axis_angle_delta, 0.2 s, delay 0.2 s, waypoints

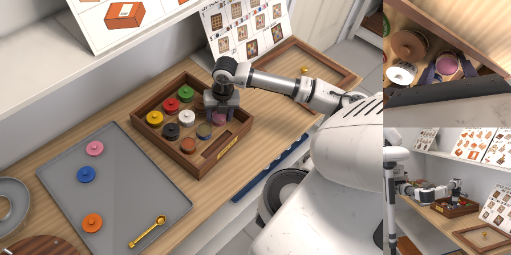R 610 -226 36, 0 1 -100, -71 -71 -1, 58. Base. Camera 206 351 967, 39 -42 -82, -73 -68 1

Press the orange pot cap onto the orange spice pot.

position: 0.1 2.8 6.0; rotation: -0.06 -0.78 0.62 0.1; gripper: 3.1
base: 0.0 0.0 0.0
